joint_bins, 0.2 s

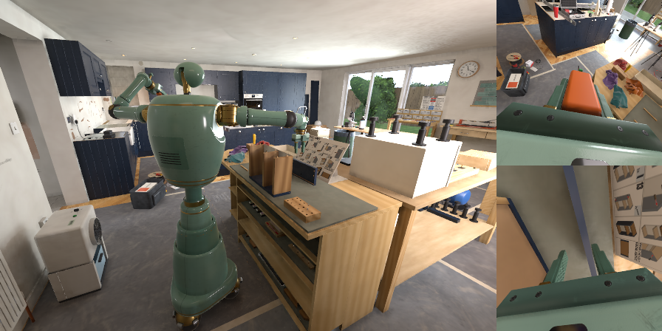R joints 81 68 -85 64 119 -100 -16, 460 -572 1060, -1 0 -100, 67 -74 0, 46. L joints 26 87 23 110 108 -92 46, 442 494 1440, 88 2 -48, 1 -100 -2, 42. Torso joints 448. Base. Camera -972 -664 1431, 90 29 -32, 31 -95 -1

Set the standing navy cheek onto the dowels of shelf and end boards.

123 124 129 121 125 134 122 107 128 128 128 128 128 129 128 74 128 128 128 128
